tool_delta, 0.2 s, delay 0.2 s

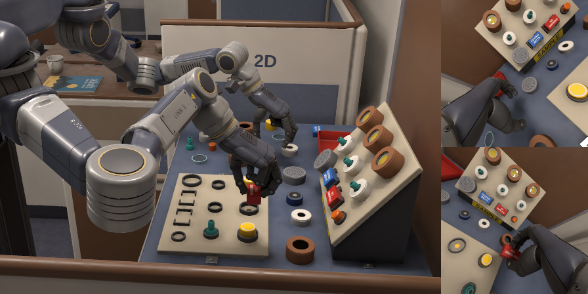R 67 551 898, 1 100 0, 99 -1 -10, 23, tips 15 28 124, 23 65 125, 7 67 125, -10 41 57, -22 41 51. L 135 616 1246, 0 100 0, -96 0 29, 57, tips 15 -11 125, 24 -82 126, 7 -83 125, -10 -40 66, -22 -40 59. Base. Camera 699, 0 46 89, 100 0 0

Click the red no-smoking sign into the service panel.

R545405503500500498486t502518494i499490497m500492497r500501499l500500499 L395507501500500482500t500500500i500500500m500500500r500500499l500500500 B500500500
